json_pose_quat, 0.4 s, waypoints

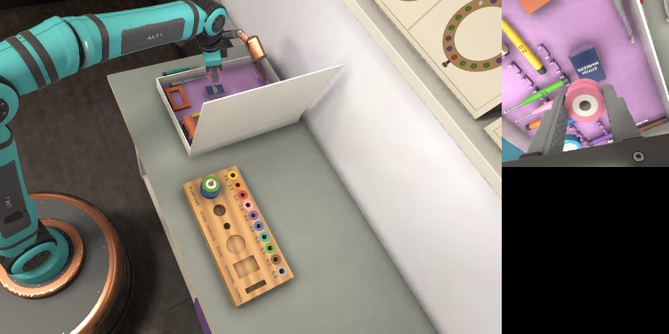R 769 48 898, 17 -7 -98, 50 86 2, 36. Camera 230 -516 1743, 43 25 -87, 74 -64 18
{"arm": {"position": [0.769, 0.048, 0.898], "rotation": [0.093, 0.261, 0.961, -0.013], "gripper": 0.036}}

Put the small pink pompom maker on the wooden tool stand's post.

{"arm": {"position": [0.640, -0.007, 0.983], "rotation": [0.210, 0.260, 0.942, -0.032], "gripper": 0.000}}
